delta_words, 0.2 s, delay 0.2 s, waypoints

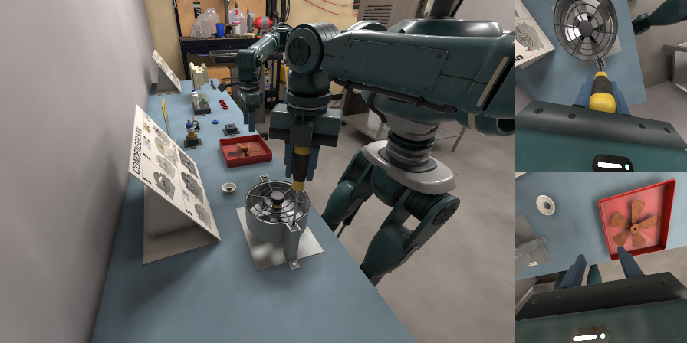R -31 327 785, -1 100 1, -29 -1 96, 58. L 79 249 368, 1 100 1, 95 -1 -32, 29. Base. Camera 508, 0 56 83, 100 0 0

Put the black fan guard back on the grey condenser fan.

R down 1 near 1 ccw 1 L left 1 down 4 away 1 tipaway 1 cw 63 tipright 1 close 29 B500500500
